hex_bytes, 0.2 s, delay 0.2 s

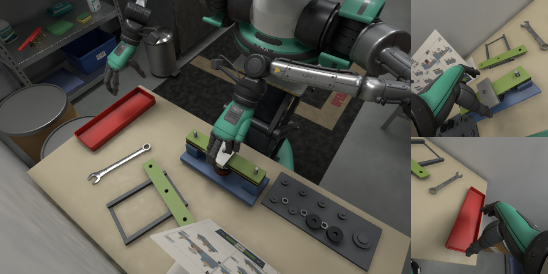R -276 586 669, 1 100 -1, -74 1 -67, 96, tips 15 -12 123, 21 106 124, 4 106 125, -13 107 122, -28 104 102. L 32 558 386, 1 100 1, 61 -1 80, 96, tips 15 10 124, 23 -103 125, 6 -104 125, -10 -40 66, -21 -39 59. Base. Camera 1542, -2 80 60, 100 3 0

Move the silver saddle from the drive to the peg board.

8008008008008008000008008008008008008008008008008008008008008008007FC8018BD800800800000800800800800800800800800800800800800800800800800800800
